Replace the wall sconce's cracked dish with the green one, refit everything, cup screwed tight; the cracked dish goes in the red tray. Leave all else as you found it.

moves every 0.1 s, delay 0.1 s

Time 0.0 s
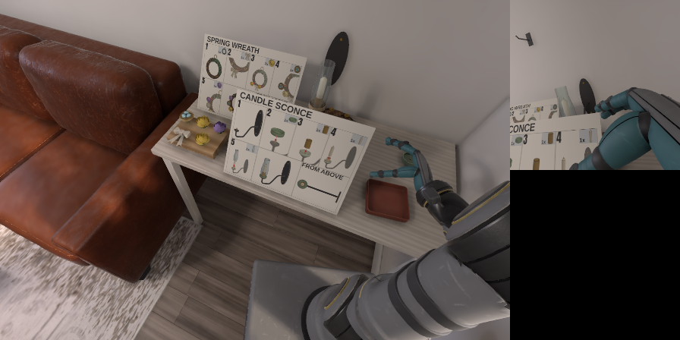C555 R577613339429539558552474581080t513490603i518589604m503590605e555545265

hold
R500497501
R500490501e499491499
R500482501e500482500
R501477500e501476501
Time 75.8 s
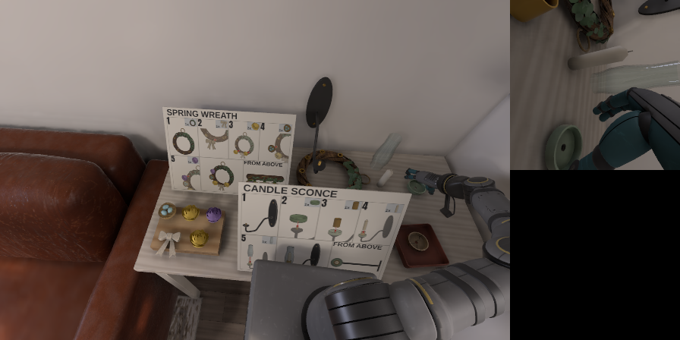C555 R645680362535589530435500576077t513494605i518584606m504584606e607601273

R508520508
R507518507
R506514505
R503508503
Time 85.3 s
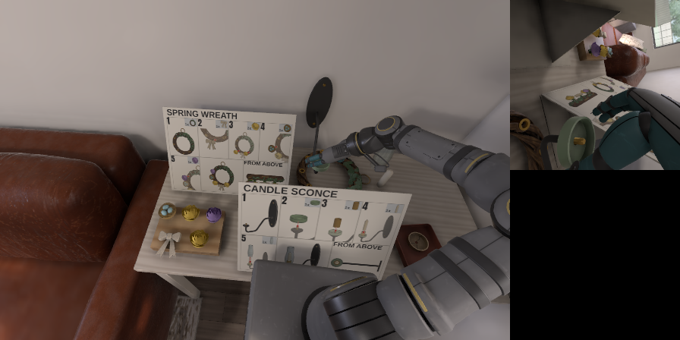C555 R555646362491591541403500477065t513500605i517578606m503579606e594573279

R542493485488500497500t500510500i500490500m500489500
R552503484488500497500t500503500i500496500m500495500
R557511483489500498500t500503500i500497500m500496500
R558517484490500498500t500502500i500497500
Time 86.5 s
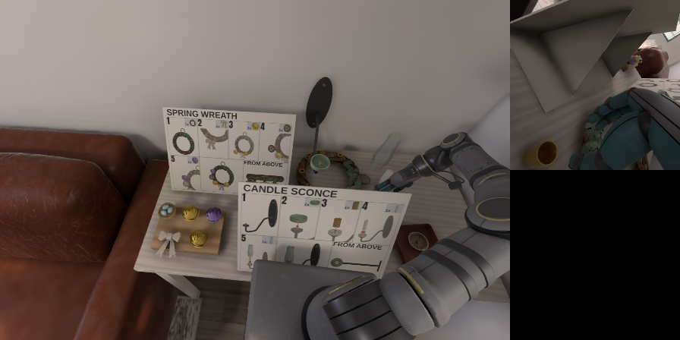C555 R608667346498600506402499479043t513512604i517567606m503567605e600591286

R506520499495500498500
hold
hold
hold
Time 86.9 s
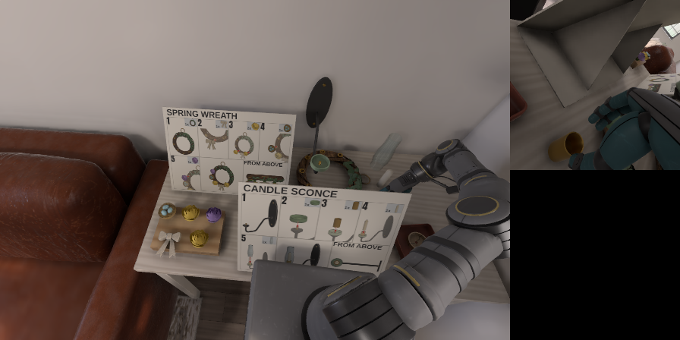C555 R610674345500600500402500478042t513512604i517567606m503567605e600599291

R499511501
R498521500
R498527500
R499523500
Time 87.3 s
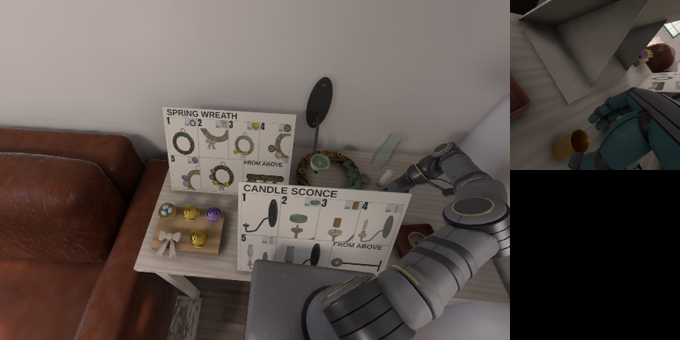C555 R610679345500600500402500478042t513512604i517567606m503567605e600600291

R500515500
hold
R500501500
Rt500503500i500497500m500497500
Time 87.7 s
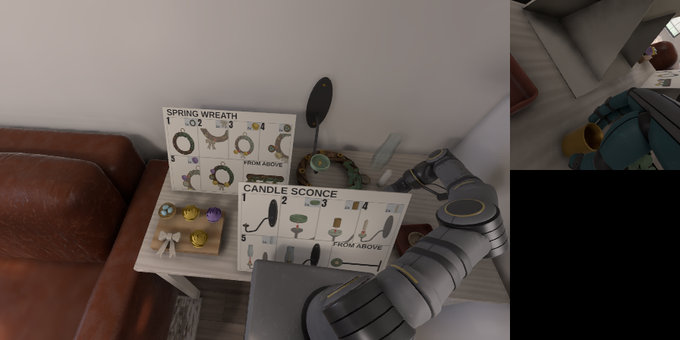C555 R610684345500600500402500478042t513512604i517567606m503567605e599604292

Rt500505500i500494500m500495500
Rm500495500
Rt500504500i500493499m500495500
Rt500504500i500493499m500495500
Ri500494500m500495500
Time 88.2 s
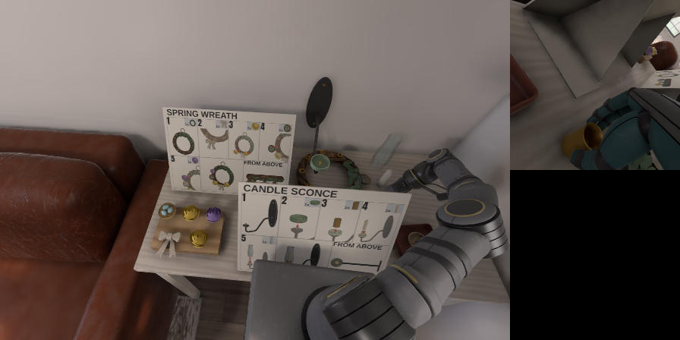C555 R610684345500600500402500478032t513516604i517561606m503562605e599604292

Rt500504500i500496500m500495500
Rt500499500i500501500m500495500
Rm500495500
Rt500504499i500496499m500499499
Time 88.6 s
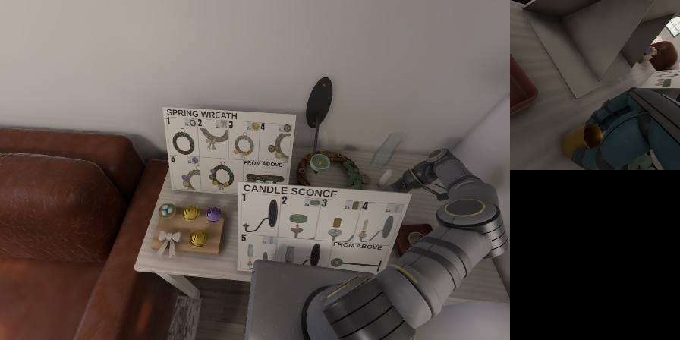C555 R610684345500600500402500478026t513518605i517557606m503556606e599604292

Rt500511498i500492498m500498498
Rt500512498
Rt500512498i500493498m500497499
Rt501512497i500492498
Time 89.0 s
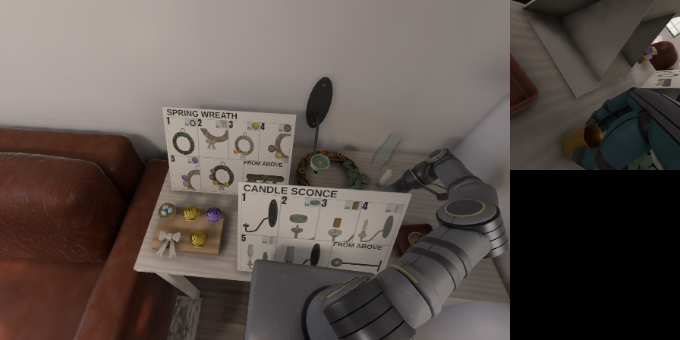C555 R610684345500600500402500479024t513519604i518556605m503556605e599604292

Rm500496499
Rt501512497
Ri499491498
hold
R499497500
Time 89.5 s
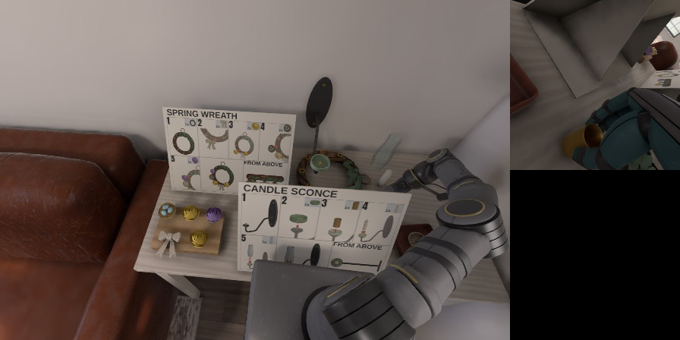C555 R610684345500600500402500479024t513519604i518556605m503556605e599604292

R498485501501498500500
R496469502501495500500
R489455504500491500500
R481448507500488500500t501513497
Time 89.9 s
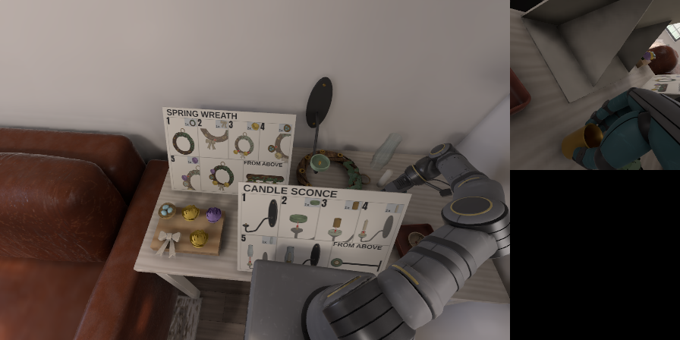C555 R608675345500600501404500473024t513519604i517556605m503556605e599598291

R471448510500487500500t501515497i500490497m501495498
R465451512500487500500t501516496i500489497
R461455514499487500500
R458458515499488500500e485481508
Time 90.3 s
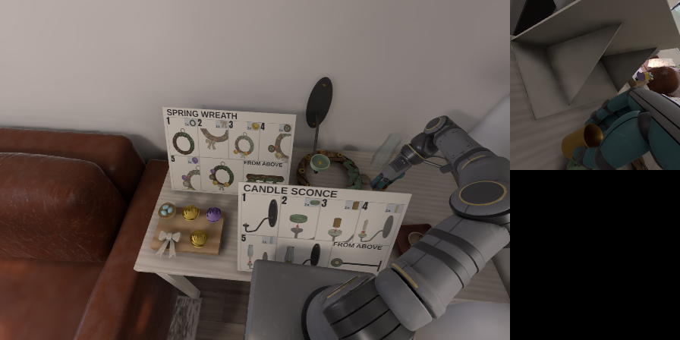C555 R596657350501600501410501457023t513519604i518555605m504556605e594586293

R454462516500488500500
R452465517500488500500
R451468518500488500500
R449471519500487501500
